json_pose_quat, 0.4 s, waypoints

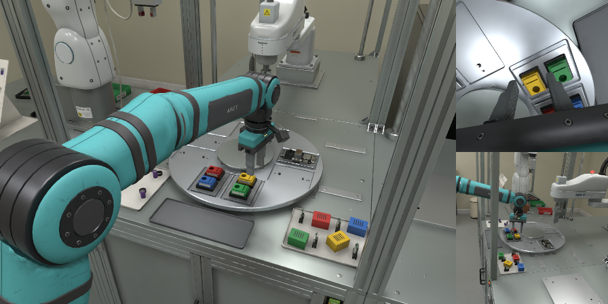R 720 -381 108, 0 0 -100, -82 57 0, 43. Base. Camera -47 -308 647, 84 0 -54, 0 -100 0
{"arm": {"position": [0.720, -0.381, 0.108], "rotation": [0.001, -0.462, 0.887, 0.000], "gripper": 0.043}, "base": [0.000, 0.000, 0.000]}

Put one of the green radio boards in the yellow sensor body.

{"arm": {"position": [0.670, -0.441, 0.088], "rotation": [0.000, -0.155, 0.988, -0.001], "gripper": 0.023}}
